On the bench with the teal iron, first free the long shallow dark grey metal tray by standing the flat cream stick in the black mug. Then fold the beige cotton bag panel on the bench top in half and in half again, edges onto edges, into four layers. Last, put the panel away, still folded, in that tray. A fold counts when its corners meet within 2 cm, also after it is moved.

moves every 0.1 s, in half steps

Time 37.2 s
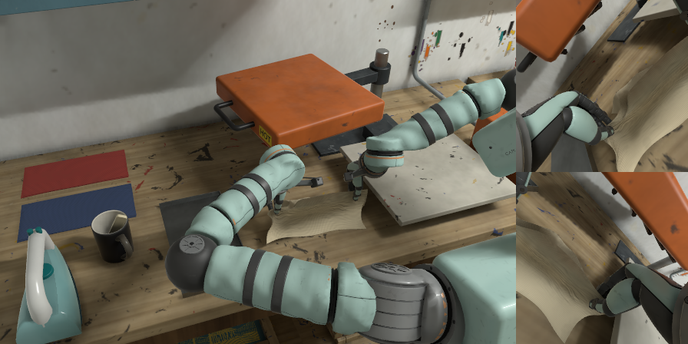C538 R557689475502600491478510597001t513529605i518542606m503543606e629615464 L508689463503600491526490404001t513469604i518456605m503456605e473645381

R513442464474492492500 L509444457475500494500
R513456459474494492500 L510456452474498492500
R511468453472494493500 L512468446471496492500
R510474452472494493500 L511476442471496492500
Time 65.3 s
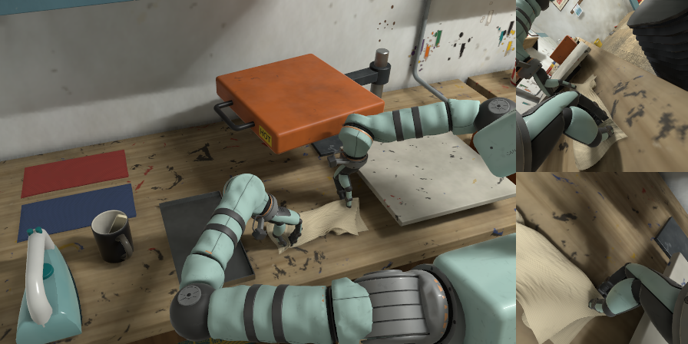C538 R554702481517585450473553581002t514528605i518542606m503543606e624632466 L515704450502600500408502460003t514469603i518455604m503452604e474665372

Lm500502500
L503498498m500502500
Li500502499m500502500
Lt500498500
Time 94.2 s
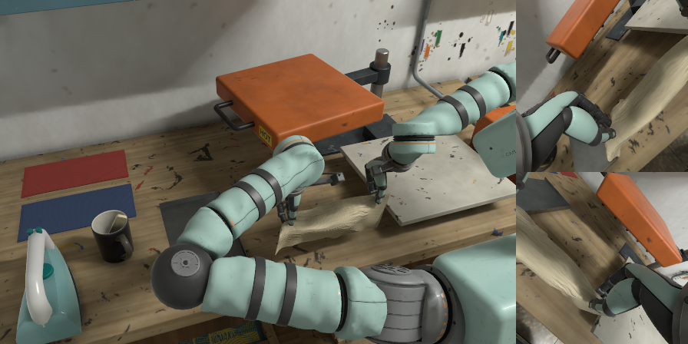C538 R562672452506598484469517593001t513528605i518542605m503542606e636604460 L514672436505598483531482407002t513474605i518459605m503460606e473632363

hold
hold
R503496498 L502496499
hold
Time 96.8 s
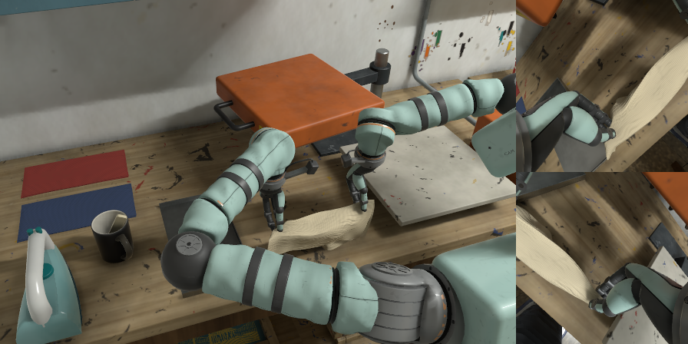C538 R556684458517585451473552581001t513528605i518542605m503542606e629619465 L508684442517585450527447419002t513474605i518459605m503460606e473641379

R497530542 L497528542
R498528543 L497528542
R498528543 L499528540
R499528540500500500500 L498528539
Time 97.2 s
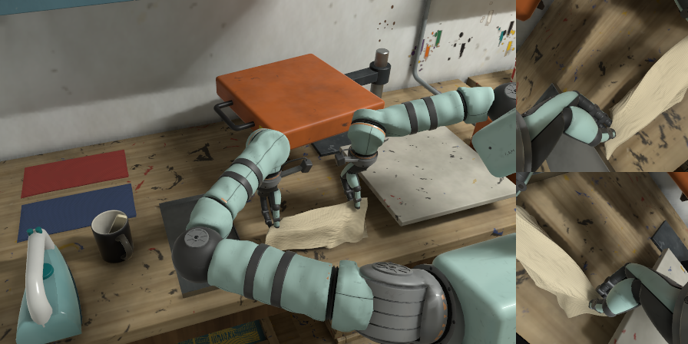C538 R555691468517585450473553580001t513528605i518542605m503542606e628625467 L507691452517584449527446420002t513474605i518459605m503460606e475647388

R499528536 L497528537
R498526534 L498526534
R498526532 L498526532
R500524531 L499524529
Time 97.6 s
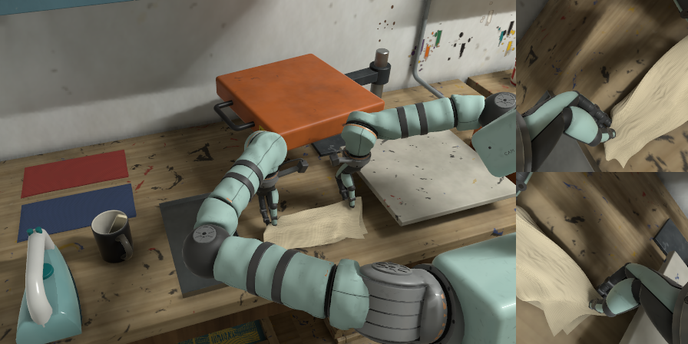C538 R554698476517584449473554580001t513528605i518542605m503542606e625631467 L506698460517584449527446420002t513474605i518459605m503460606e478653394

R500520526 L500520526
R498514520 L499514522
R500508512 L500506512e511518514
hold
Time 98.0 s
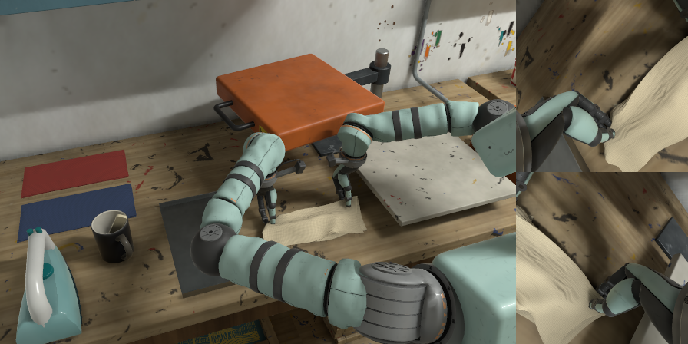C538 R553702481517584449473554580002t513528605i518542605m503542606e624634467 L505702465517584449527446420002t513474605i518460605m503460606e481656398

hold
hold
hold
L502494499
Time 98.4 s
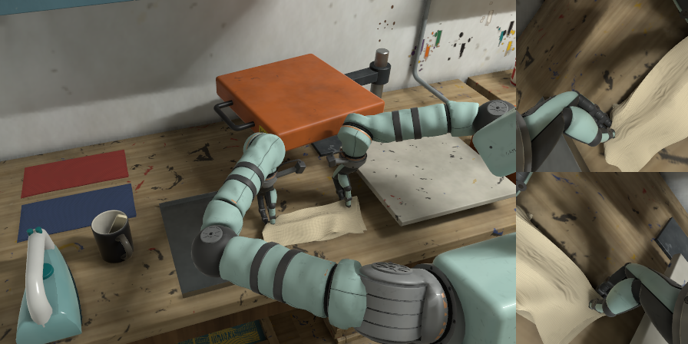C538 R553702481517585450473553580002t513528605i518542605m503542606e624634467 L505702465517585449527447420002t513474605i518460605m503460606e481657398

L502492499t499500500i500496501m500496500
L503492498t500506500i500486502m500487500
L503490498t500510500i500481501m500477501
Li499482500m500483500
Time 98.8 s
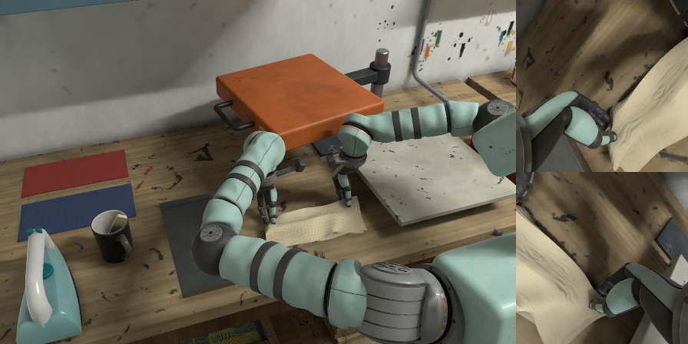C538 R553702481517585450473553580002t513528605i518542605m503542606e624634467 L505701465517585450527447420023t513480605i518446606m503443607e481656398

Lm500490499
hold
hold
Lm500499500
L502494499t500501500i500499500
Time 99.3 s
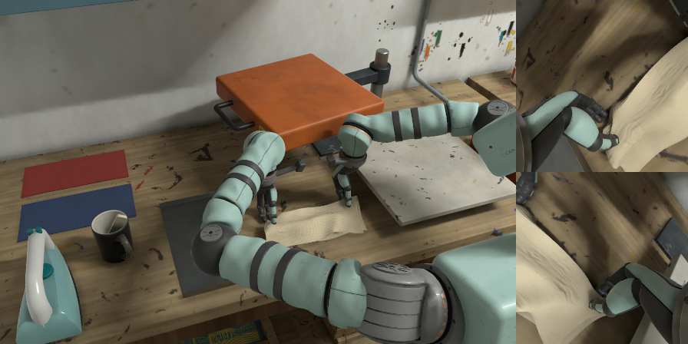C538 R553702481517585450473553580002t513528605i518542605m503542606e624634467 L505701465517585450527447420034t513484605i517438606m503438605e481656398

L500482500506506501500t500506500i500494500m500493500
L500468500512510504500t500510500i500490500m500490500
L500460500515512505500
L500458500517514504500
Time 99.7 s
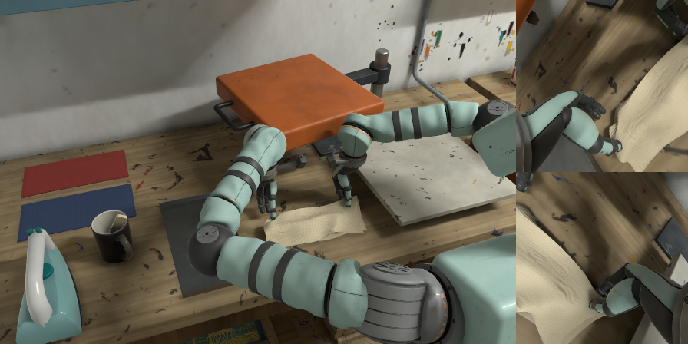C538 R553702481517585450473553580002t513528605i518542605m503542606e624634467 L504694466511589456522455413051t513492605i517428606m503429605e479654396

L503466493515522502500
L504474488514528501500
L507482484513532499500
L507486481512534497500
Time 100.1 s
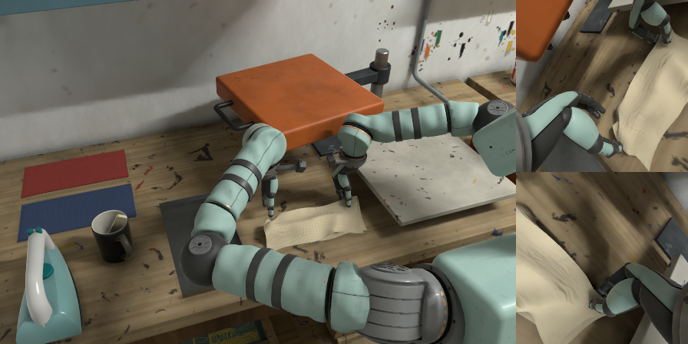C538 R553702481517585450473553580002t513528605i518542605m503542606e624634467 L505690464502594466501466406053t513494605i517428606m503428605e477654390

L507488481512534497500
L507488481512534497500
L508490479512534497500
L508490479512534497500e495520477
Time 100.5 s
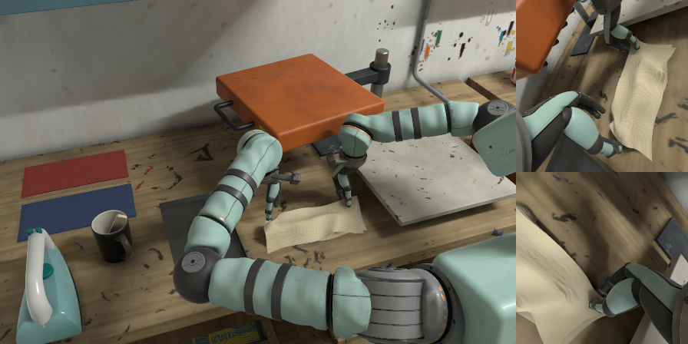C538 R553702481517585450473553580002t513528605i518542605m503542606e624634467 L506688461496597474479474406053t513494605i517428606m503428605e475656384

L507490481512536500500
L507492481511534498500
L510496482510534496500
L512502485509536495500
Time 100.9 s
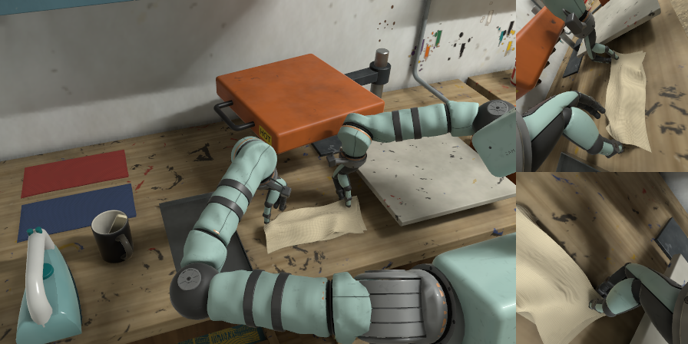C538 R553702481517585450473553580002t513528605i518542605m503542606e624634467 L507687457492598485454483413053t513494605i517428606m503428605e474659378

L513508487507536493500
L513512487505536492500
L513512487503536493500
L513512487506536494500
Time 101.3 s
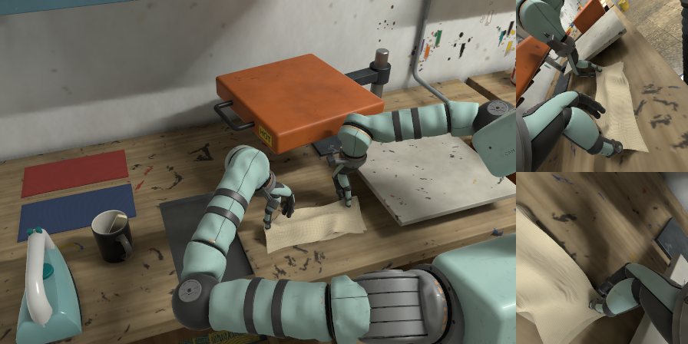C538 R553702481517585450473553580002t513528605i518542605m503542606e624634467 L509690455494599491430490429053t513494605i517428606m503428605e474664377

L514510489506536494500
L512510488505534492500e510530508
L513512487505534492500
L514512489506536494500
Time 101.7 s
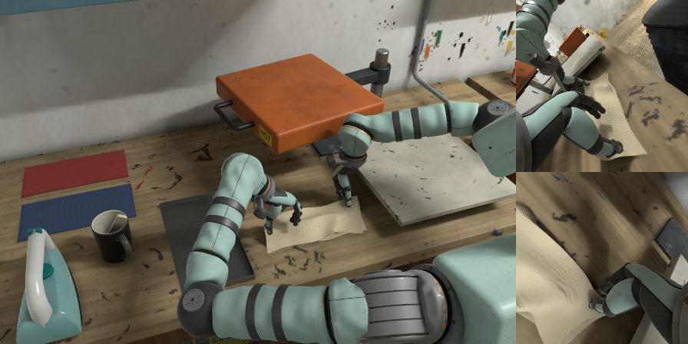C538 R553702481517585450473553580002t513528605i518542605m503542606e624634467 L512694452499600497411498454053t513494605i517428606m503428605e476670377

L513510490506534494500
L511510491504530495500
L509518492502520496500
L506526494501510497500
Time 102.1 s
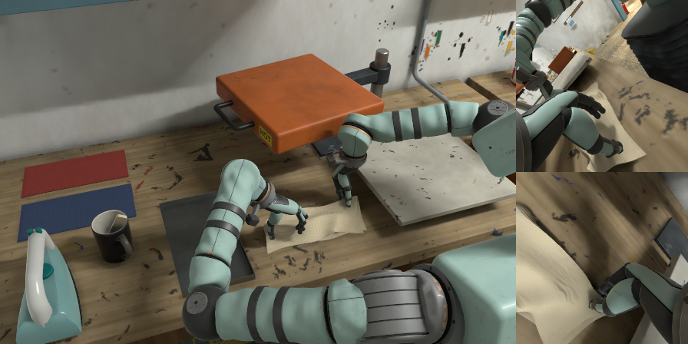C538 R553702481517585450473553580002t513528605i518542605m503542606e624634467 L514698451502600500404502471053t513494605i517428606m503428605e477674378

L502516496
L502502499
hold
hold
L503508498
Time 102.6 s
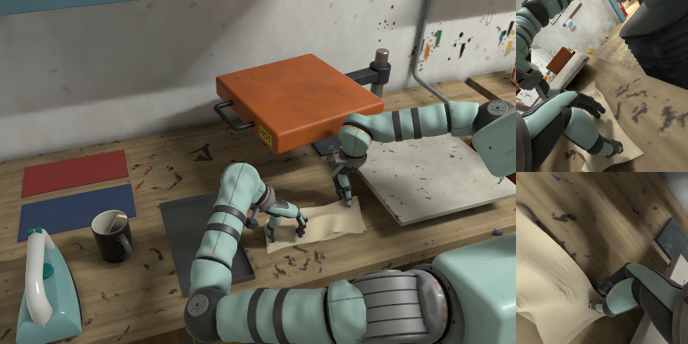C538 R553702481517585450473553580002t513528605i518542605m503542606e624634467 L514700451502600500404502472053t513494605i517428606m503428605e478675378

L504520495
L502520496
L502514499
L503506498
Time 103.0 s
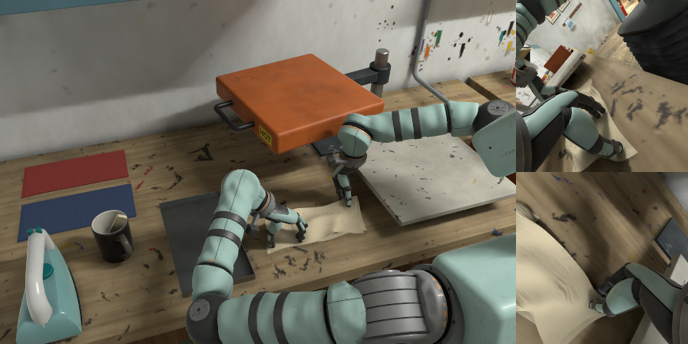C538 R553702481517585450473553580002t513528605i518542605m503542606e624634467 L514704450502600500404502472054t513494605i517428606m503428605e479678377

hold
Lm501499500
L500504500500500500500
hold
Lt500498500i500501500m500503501
Lt500492500i500507500m500508501
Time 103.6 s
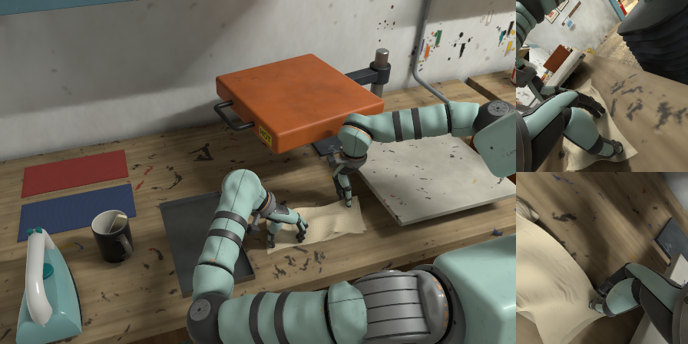C538 R553702481517585450473553580002t513528605i518542605m503542606e623634467 L514704450502600500404502472054t513494605i517428606m504428605e479677377

L502504499500500500500t500488500i500511500m500512500
Li500511500m500512500
Lt500489500i500512500m500512500
L502506499t500490500i500506500m500505500
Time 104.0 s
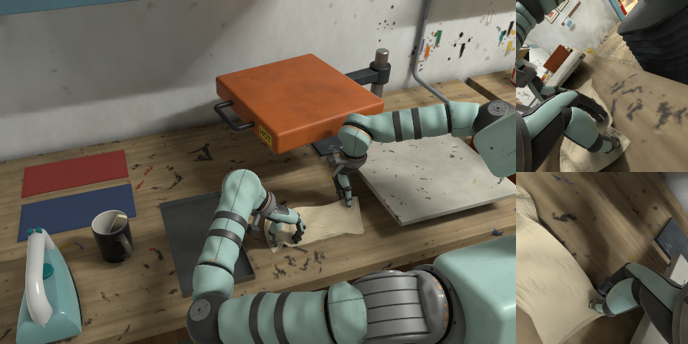C538 R553702481517585450473553580002t513528605i518542605m503542606e623634467 L514704450502600501404502472034t513486605i517440606m504440605e479677377

Lt500489500i500507500m500505500
Lt500498499i500504499m500502500
Lt501491498i500509498m500506499
Lt502485496i500513496m500508498
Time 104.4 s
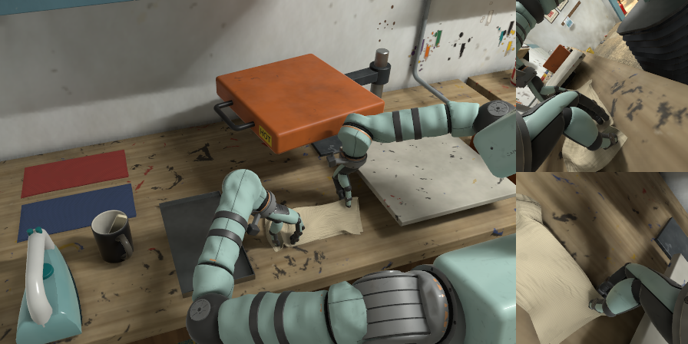C538 R553702481517585450473553580002t514528605i518542605m503542606e623634467 L514704450501600501404502472025t512481605i517446605m504442605e479678377

Lt502483496i500512497m500508498
hold
Li500504499m500506499
hold
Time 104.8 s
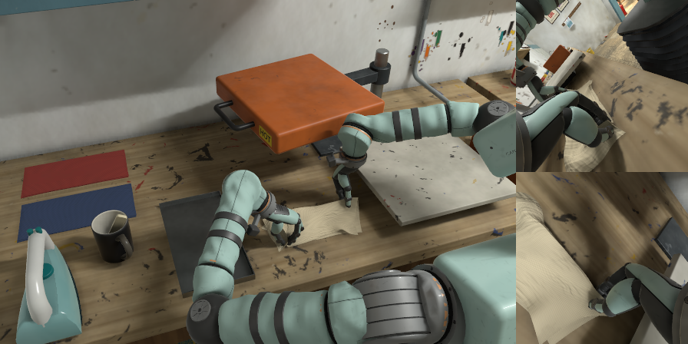C538 R553702481517585450473553580002t514528605i518542605m503542606e623634467 L514705450502600501404502472004t514469602i518456603m503449603e479678377

Lt500496499i500503499m500504500
Lt500499500i500502500m500501501
Lt500501501i500501501
hold
L502500499m500501500
Lt500499500i500502500
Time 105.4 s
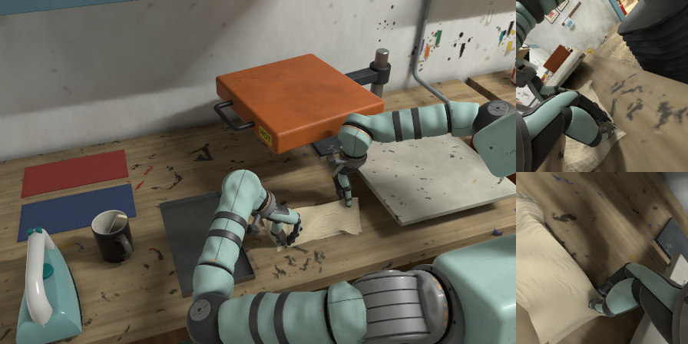C538 R553702481517585450473553580002t514528605i518542605m503542606e624634467 L514704450502600501404502472003t513470603i518457604m503452604e479678377

L501500497
L501498497t500498500m500501501
hold
Lm500502500
L503498498t500497500i499503499
Lt500497499
L502496499m500502500
L502488499t500497499i500504499
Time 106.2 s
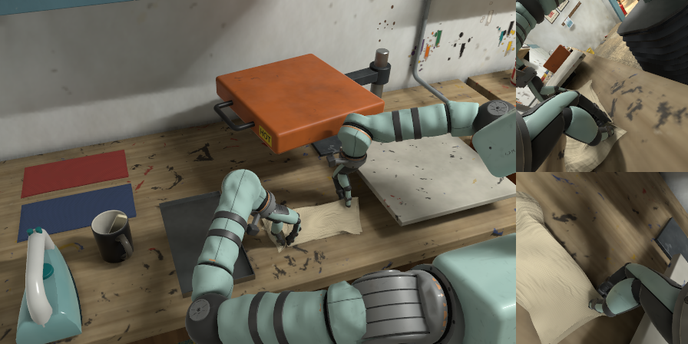C538 R553702481517585450473553580002t514528605i518542605m503542606e624634467 L514704450502600500404502472002t513470603i517457605m503454605e479677377

L502480499
L503484498m500502499
L503492498t500496499
hold
hold
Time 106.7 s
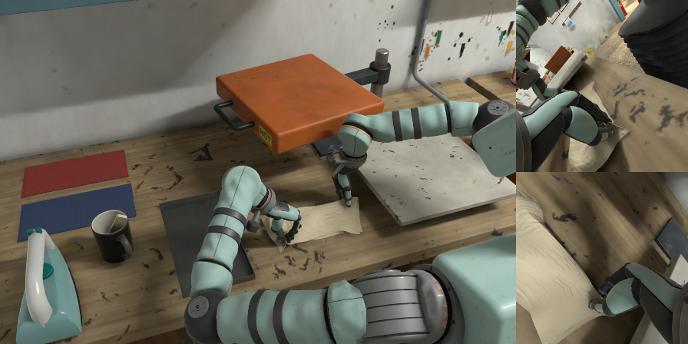C538 R553702481517585450473553580002t514528605i518542605m503542606e624634467 L514702450502600500404502472001t513470604i518457605m503455605e478676377

R500488496504500502500 L498476501500498500500
R495478491509500504500 L497452502500496500500
R491472489512500504500 L498440504500492500500
R489466486512498504500 L494438506500490500500e496472512
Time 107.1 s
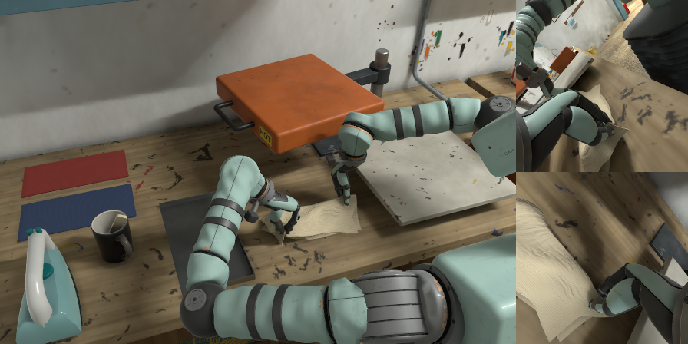C538 R552698480515588455472548583001t514528605i518542605m503542606e624631466 L513694451502600500405502469001t513470604i518457605m503455604e476671378

R485460483515496505500 L490434506501490497500e496472512
R481454481518496506500 L489428509502486496500
R478452479517494508500 L487428513501484497500
R475452478517494508500 L480428517501484497500
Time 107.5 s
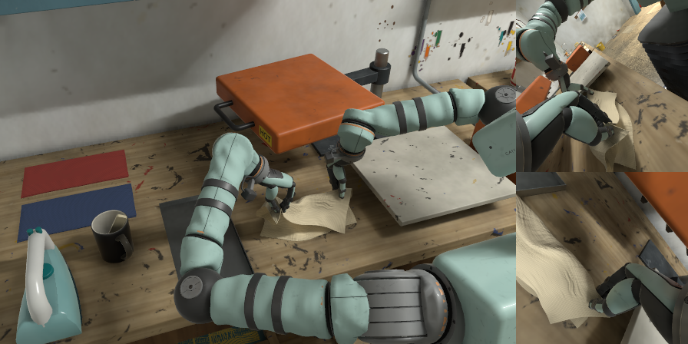C538 R547689477513593466467536587001t514528605i518542605m503542606e623624464 L510679454504600501409504459001t513470604i518457605m503455605e475663380

R472456477516494507500 L475432525503484498500
R468458478516494507500 L469436533503484498500
R466460479513492506500 L465440538502484499500
R465462481513492506500 L461444543502484499500
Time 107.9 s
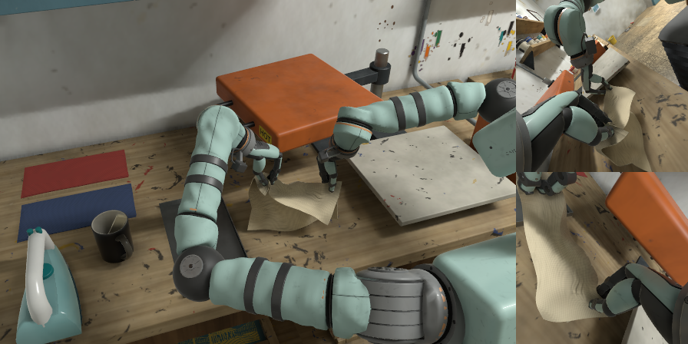C538 R539681473510597478461524589001t514528605i518542605m503542606e618618459 L503665461506600503415506449001t513470604i518457605m503455605e475654385

R465462481513494506500e476494480 L462446545502486499500
R467462480513494506500 L462444545502486499500
R466464479514494508500 L462444545503484501500
R465464481512494509500 L462446542503484501500
